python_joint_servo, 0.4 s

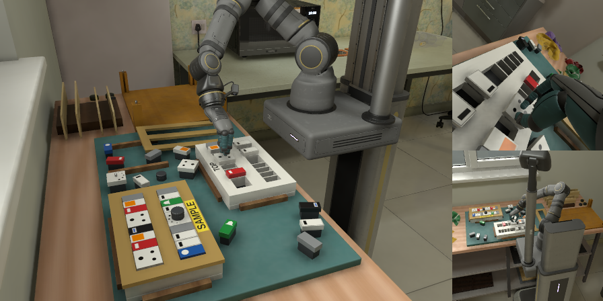R joints 49 47 67 118 -12 34 -73, 397 155 878, 0 -1 -100, 1 100 -1, 3, tips 13 25 103, 14 44 102, 5 37 60. Torso joints 537. Base. Camera 680 949 1321, -30 -83 -46, -94 34 0
arm.servo_j([0.858, 0.822, 1.175, 2.065, -0.202, 0.591, -1.279])
arm.gripper.move(0.003)
arm.move_thumb(0.013, 0.025, 0.103)
arm.move_index(0.014, 0.044, 0.102)
arm.move_middle(0.005, 0.037, 0.060)
torso.move(0.537)
base.move(0.000, 0.000, 0.000)

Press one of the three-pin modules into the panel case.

arm.servo_j([0.874, 0.818, 1.193, 2.071, -0.195, 0.599, -1.282])
arm.gripper.move(0.011)
arm.move_thumb(0.013, 0.023, 0.105)
arm.move_index(0.013, 0.055, 0.105)
arm.move_middle(0.005, 0.037, 0.061)
torso.move(0.536)
